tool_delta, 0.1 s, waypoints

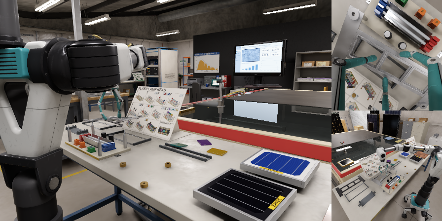R -277 245 1190, 11 99 -12, -78 16 61, 74, tips 0 -36 198, 43 20 199, -42 19 199. Base. Camera 374, 0 18 98, 100 2 0

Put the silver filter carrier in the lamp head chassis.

R530499460492496423486t500500500i485496498m515497498 B500500500
